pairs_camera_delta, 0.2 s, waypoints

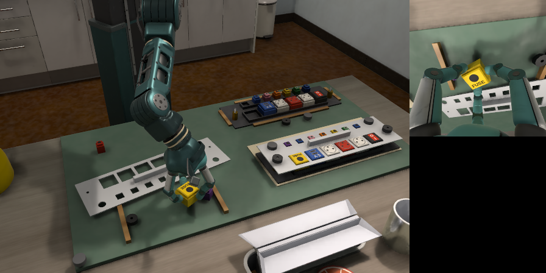R -44 135 895, 1 79 61, -97 -15 20, 42, tips 0 -31 152, 21 12 150, -29 17 152. Base. Camera 1457, -1 -79 -61

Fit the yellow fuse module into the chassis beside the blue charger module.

position x=+8 y=-32 z=-3 rotation rx=-1.6 ry=-11.1 rz=-8.5 grip=-15 thumb thumb_x=+0 thumb_y=+17 thumb_z=-6 index index_x=-13 index_y=-8 index_z=-6 middle middle_x=+22 middle_y=-14 middle_z=-9 | base forward=+0 left=+0 turn_left=+0.0
